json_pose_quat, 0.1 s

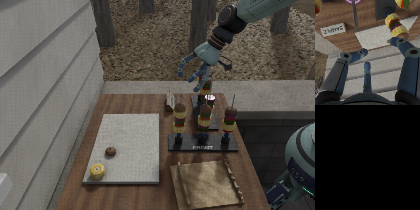R 307 -381 219, 50 -14 -85, 80 45 40, 56, tips 0 -8 147, 55 32 146, -33 19 147. Base. Camera 724 314 656, -31 -76 -57, -92 38 -1
{"arm": {"position": [0.307, -0.381, 0.219], "rotation": [0.260, 0.520, 0.810, 0.079], "gripper": 0.056, "thumb": [0.000, -0.008, 0.147], "index": [0.055, 0.032, 0.146], "middle": [-0.033, 0.019, 0.147]}, "base": [0.000, 0.000, 0.000]}

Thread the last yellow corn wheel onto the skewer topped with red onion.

{"arm": {"position": [0.369, -0.384, 0.237], "rotation": [0.262, 0.523, 0.806, 0.084], "gripper": 0.057}}
